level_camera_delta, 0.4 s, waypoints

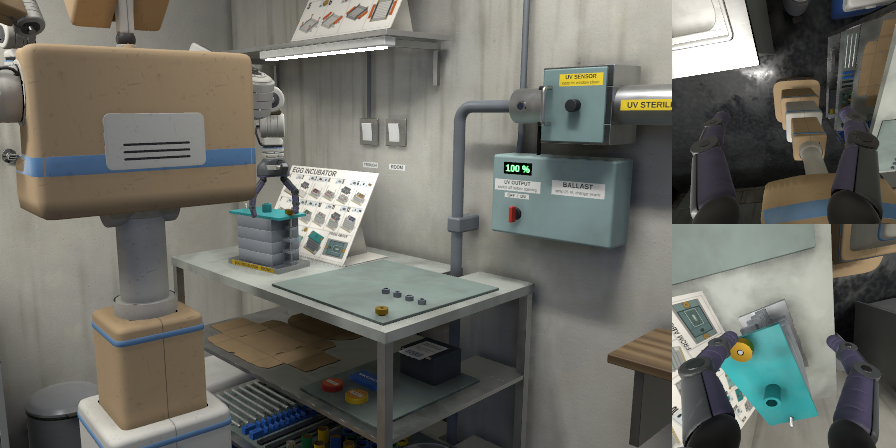R -174 279 1766, 0 100 0, -90 0 -43, 106, tips 0 -63 145, 0 59 147. L -746 60 1551, 0 100 1, 82 0 58, 126, tips 0 75 146, 0 -74 147. Base. Camera 458, 0 18 98, 100 1 0

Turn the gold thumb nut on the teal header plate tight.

R474500502500500500495t500506501i500500500 L500500498500500500500 B500500500
